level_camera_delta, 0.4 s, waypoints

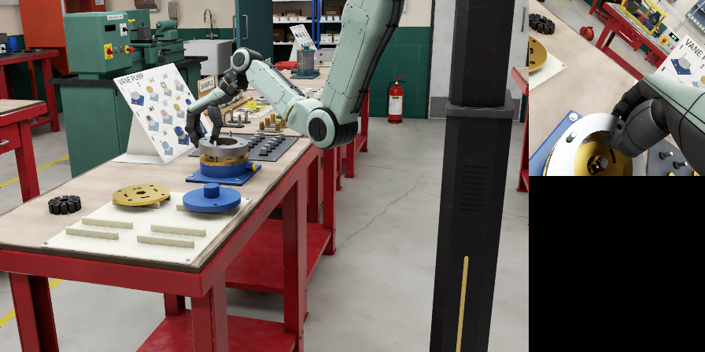R -183 399 1599, -4 100 -1, -96 -3 28, 22, tips 20 33 149, 27 74 150, 5 74 148, -16 68 145. Base. Camera 490, -1 30 95, 100 2 0

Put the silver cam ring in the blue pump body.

R500510500499500497485t505540484i499474489m501487495r500498499 B500500500
